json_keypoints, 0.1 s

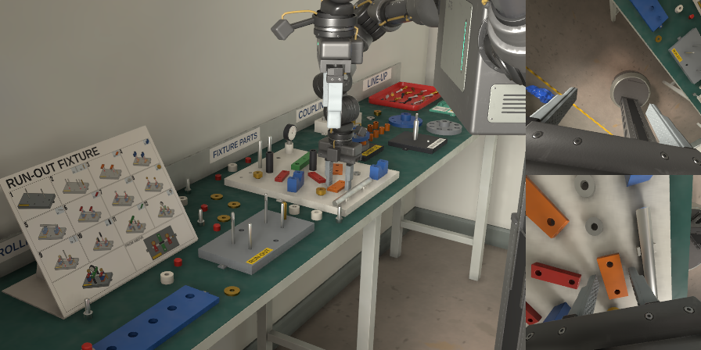R 319 -408 13, 0 0 -100, -84 54 0, 48. L 400 330 442, 0 0 -100, 0 -100 0, 110. Base. Camera 486 1482 781, 2 -93 -37, -100 -2 0
{"right": {"points": [318.4, -408.2, 133.4, 347.0, -426.7, 13.5, 290.2, -390.1, 13.4]}, "left": {"points": [400.1, 329.7, 561.9, 400.1, 264.8, 441.9, 400.1, 394.8, 441.9]}, "base": [0.0, 0.0, 0.000]}

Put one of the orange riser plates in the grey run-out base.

{"right": {"points": [318.4, -408.3, 133.6, 330.2, -416.0, 13.6, 307.0, -401.1, 13.6]}, "left": {"points": [400.1, 329.9, 561.8, 400.1, 264.9, 441.8, 400.2, 394.9, 441.9]}}
